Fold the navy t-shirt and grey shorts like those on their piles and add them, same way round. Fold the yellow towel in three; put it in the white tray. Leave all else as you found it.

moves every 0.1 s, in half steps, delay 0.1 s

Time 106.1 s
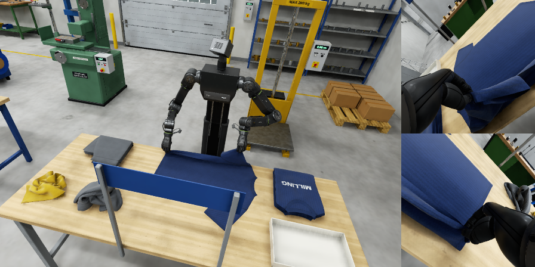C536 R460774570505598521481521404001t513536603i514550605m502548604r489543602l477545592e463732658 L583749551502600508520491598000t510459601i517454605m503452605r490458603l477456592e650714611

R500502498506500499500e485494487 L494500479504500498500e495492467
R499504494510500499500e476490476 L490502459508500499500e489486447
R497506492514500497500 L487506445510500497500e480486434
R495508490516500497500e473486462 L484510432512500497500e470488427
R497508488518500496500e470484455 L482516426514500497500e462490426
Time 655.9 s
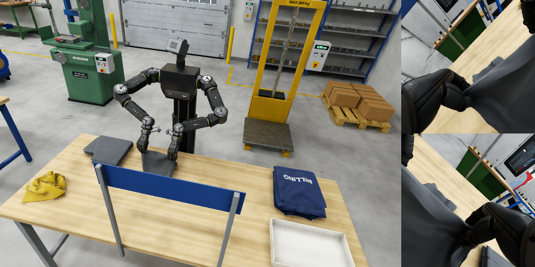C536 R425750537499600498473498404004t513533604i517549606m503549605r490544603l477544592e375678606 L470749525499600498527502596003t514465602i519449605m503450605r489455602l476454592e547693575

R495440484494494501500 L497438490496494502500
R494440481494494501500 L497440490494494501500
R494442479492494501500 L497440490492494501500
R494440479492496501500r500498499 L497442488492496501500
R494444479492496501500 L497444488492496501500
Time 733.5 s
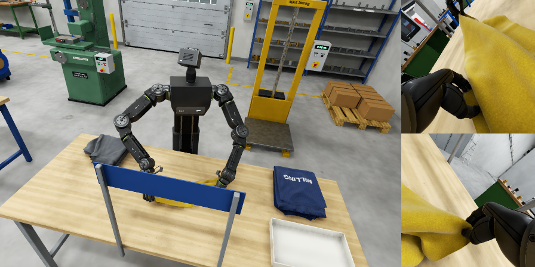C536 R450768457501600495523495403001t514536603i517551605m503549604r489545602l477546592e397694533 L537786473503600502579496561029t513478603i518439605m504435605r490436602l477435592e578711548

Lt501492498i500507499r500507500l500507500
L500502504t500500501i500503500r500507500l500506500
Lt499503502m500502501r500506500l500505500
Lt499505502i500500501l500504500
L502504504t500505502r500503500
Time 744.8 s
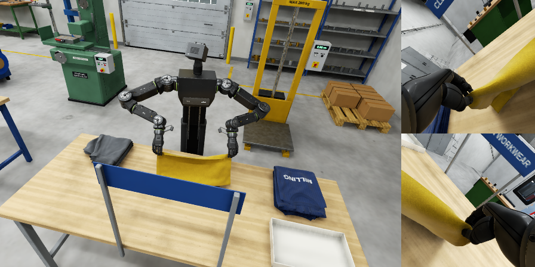C536 R454738528501599486500486401001t513536603i517551605m504549605r489545602l477546592e391685604 L562738529500599486499514599000t510463602i518450606m504450605r490456603l477454592e625694606

B434532467
Ri499487495 B434532468
B436532469
B439530470
B443528472
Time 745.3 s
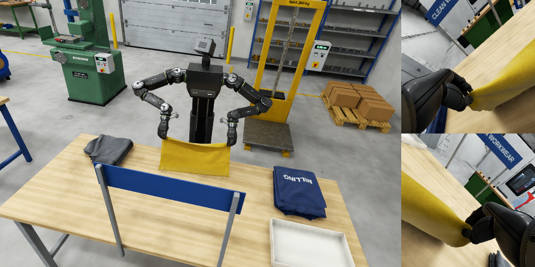C536 R457738568499599486489486402001t513536603i517551605m504550605r489545602l477546592e403685651 L565738557499599486510514598001t510463602i518450606m504450605r490456603l477454592e635694626

B447525474
B453522477
B460519480
B468516484
B475512488
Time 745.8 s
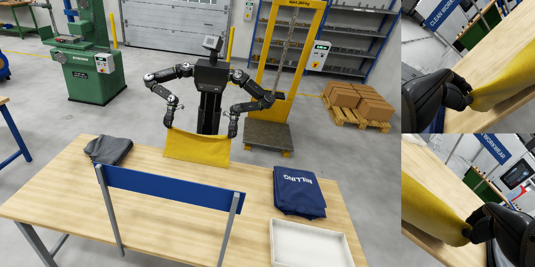C536 R462737598498599486481485403001t513536603i517551605m504550605r489545602l477546592e414685681 L568738577497599486519514597001t510463602i518450606m504450605r490456603l477454592e643694639

B483507493
B492503497
hold
hold
hold
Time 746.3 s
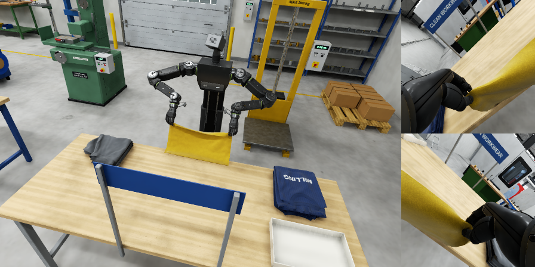C536 R463738604497599486479486403001t513536603i517551605m504550605r489545602l477546592e417685687 L569738581497599486520514597001t511463602i518450606m504450605r490456603l477454592e645694641

hold
hold
hold
hold
hold
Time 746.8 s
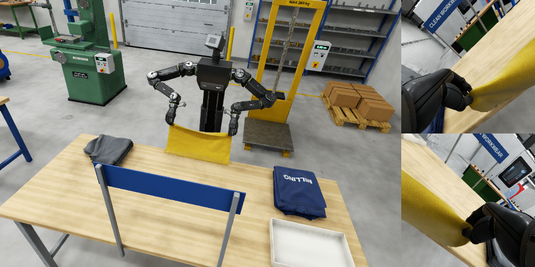C536 R463738604497599486479486403001t513536603i517551605m504550605r489545602l477546592e416685687 L570738582497599486520514597001t511463602i518450606m504450605r490456603l477454592e645694642

hold
hold
hold
hold
hold
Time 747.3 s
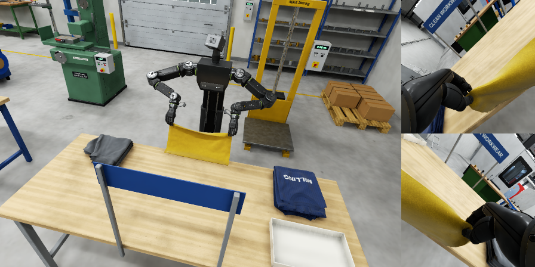C536 R463738604498599486479486403001t513536603i517551605m504550605r489545602l477546592e416685687 L569738581497599486520514597001t511463602i518450606m504450605r490456603l477454592e645694642

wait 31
R501502508 L501502508
R503506514 L503506514
R504512526502500500500 L506512527
R505516535 L509516535502500500500
R506522543 L512520543
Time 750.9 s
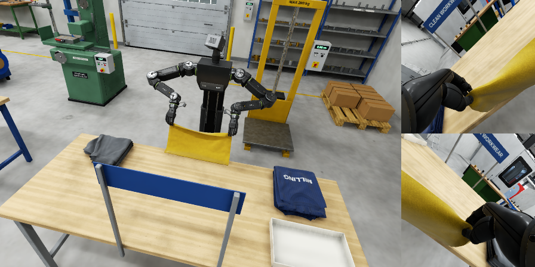C536 R463739606498599486479486403001t513536603i517551605m504550605r489545602l477546592e416685689 L570739583497599486520514597001t511463602i518450606m504450605r490456603l477454592e646695643

R508524549502500500500 L512524549
R508526551504500500500 L514526551502500500500
R508526551 L514528551504500498500
R508526549 L512526549
R508524545504500498500 L512524545
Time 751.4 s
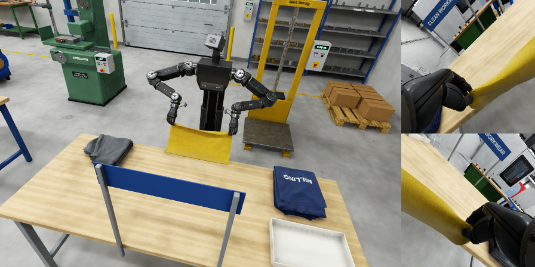C536 R465744615497599488479488403001t513536603i517551605m504550605r489545602l477546592e415687694 L572744592497599488520512597001t511463602i518450606m504450605r490456603l477454592e650695648

R507520539 L509520539502500500500
R505514531 L507514531
R502508520
L503504510
hold
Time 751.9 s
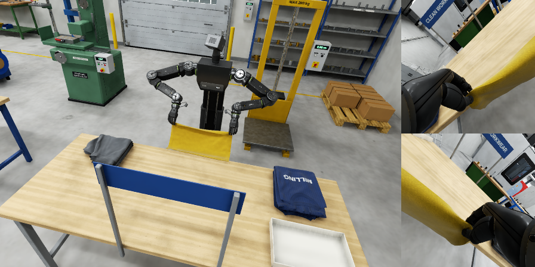C536 R466747621498599489479489403001t513536603i517551605m504550605r489545602l477546592e415687696 L574747599498599489520511597001t511463602i518450606m504450605r490456603l477454592e651695650

hold
hold
hold
hold
hold
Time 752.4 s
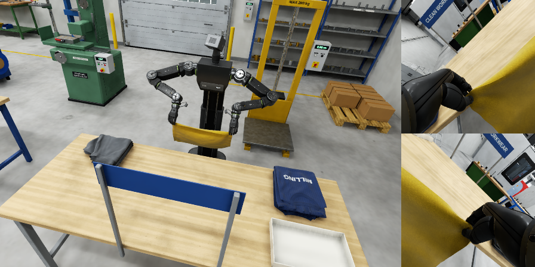C536 R466747621498599490479489403001t513536603i517551605m504550605r489545602l477546592e415687696 L574748599498599489520511597001t511463602i518450606m504450605r490456603l477454592e651695650

hold
hold
hold
hold
hold
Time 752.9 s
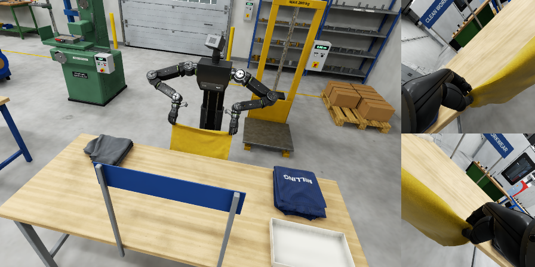C536 R466747621498599490479489403001t513536603i517551605m504550605r489545602l477546592e415687696 L574748599498599489520511597001t511463602i518450606m504450605r490456603l477454592e651695650

B501500500
B508500500
B518500500
B528500500
B537500500
